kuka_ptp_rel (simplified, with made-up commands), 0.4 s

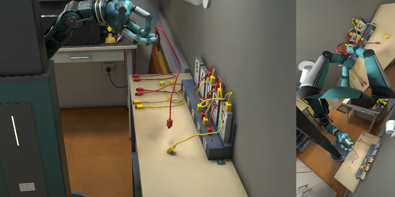R joints 116 -7 141 23 -36 164, -66 -415 335, -18 -85 -50, 11 49 -87, 12, tips 0 15 119, 12 7 150, -12 7 150. Torso joints 720. Base. Camera -1089 -286 688, 87 -9 -48, -11 -99 0

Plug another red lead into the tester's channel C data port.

PTP_REL {A1 3.00, A2 0.88, A3 -0.90, A4 4.54, A5 -0.93, A6 -2.50}
GRIP(0.0)
SET_base({forward 46.8, left 0.0, turn_left 0.00})
